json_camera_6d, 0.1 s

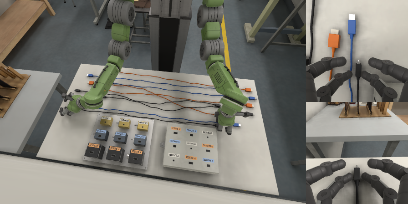R -496 24 825, -85 14 51, 13 -88 46, 35, tips 18 -26 131, 18 26 131, -18 16 146, -18 -16 146. L 358 114 755, 23 48 85, -13 88 -46, 36, tips 18 26 130, 18 -26 131, -18 -16 146, -18 16 146. Base. Camera 1580, -3 -46 -89
{"right": {"position": [-0.496, 0.024, 0.825], "rotation": [-0.513, -0.456, -0.728, 0.134, -0.880, 0.456], "gripper": 0.035, "thumb": [0.018, -0.026, 0.131], "index": [0.018, 0.026, 0.131], "middle": [-0.018, 0.016, 0.146], "ring": [-0.018, -0.016, 0.146]}, "left": {"position": [0.358, 0.114, 0.755], "rotation": [0.964, 0.007, -0.267, -0.133, 0.879, -0.457], "gripper": 0.036, "thumb": [0.018, 0.026, 0.130], "index": [0.018, -0.026, 0.131], "middle": [-0.018, -0.016, 0.146], "ring": [-0.018, 0.016, 0.146]}, "base": [0.000, 0.000, 0.000]}

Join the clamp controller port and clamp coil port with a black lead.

{"right": {"position": [-0.496, 0.025, 0.827], "rotation": [-0.514, -0.455, -0.727, 0.133, -0.880, 0.457], "gripper": 0.036, "thumb": [0.018, -0.026, 0.131], "index": [0.018, 0.026, 0.131], "middle": [-0.018, 0.016, 0.146], "ring": [-0.018, -0.016, 0.146]}, "left": {"position": [0.358, 0.114, 0.758], "rotation": [0.965, 0.000, -0.263, -0.124, 0.880, -0.458], "gripper": 0.036, "thumb": [0.018, 0.026, 0.131], "index": [0.018, -0.026, 0.131], "middle": [-0.018, -0.017, 0.146], "ring": [-0.018, 0.017, 0.146]}, "base": [0.000, 0.000, 0.000]}
